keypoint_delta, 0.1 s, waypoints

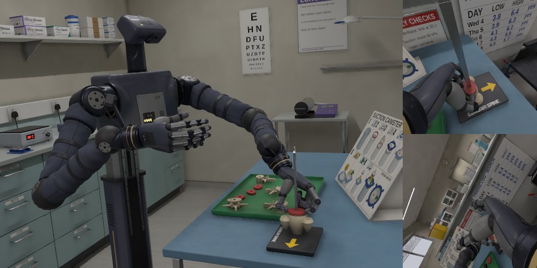R -29 139 1009, 90 -17 40, 42 9 -90, 96, tips 15 -12 123, 21 106 124, 4 106 125, -13 107 122, -28 104 102. L 226 423 1058, -22 88 -42, -89 0 46, 26, tips 17 -18 107, 17 -74 108, 6 -45 65, -10 -43 58, -21 -42 52. Camera 492, -1 17 99, 100 7 0

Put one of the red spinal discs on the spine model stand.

R500500500 L500502500496500502504500498t500502500i500498500m500500499r500500500l500501500
